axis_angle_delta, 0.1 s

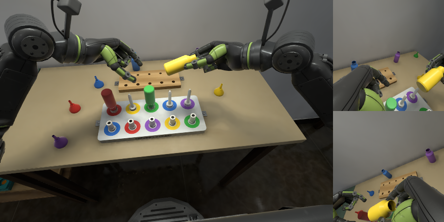R 450 -103 222, -3 95 -32, 95 -7 -30, 18, tips 15 22 124, 15 66 126, 7 44 66, -10 42 59, -21 41 54. L 462 41 199, -21 -68 -70, -97 24 5, 37, tips 16 -11 125, 15 -82 125, 7 -43 74, -10 -40 66, -22 -39 60. Base. Camera 96 -8 485, 60 -6 -80, -10 -99 0

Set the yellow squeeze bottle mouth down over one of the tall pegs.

right position: 0.2 4.3 0.9; rotation: 0.99 0.11 -0.10 9.8; gripper: 0.3; thumb: 0.1 0.7 -0.1; index: 0.1 -0.8 -0.1; middle: 0.0 0.0 0.0; ring: 0.0 0.0 0.0; little: 0.1 0.0 0.0
left position: -0.2 0.5 0.8; rotation: -0.83 0.42 0.38 9.2; thumb: 0.0 0.0 0.0; index: 0.0 0.0 0.0; middle: 0.0 -0.1 -0.1; ring: 0.0 0.0 0.0; little: 0.0 0.0 0.0
base: 0.0 0.0 0.0
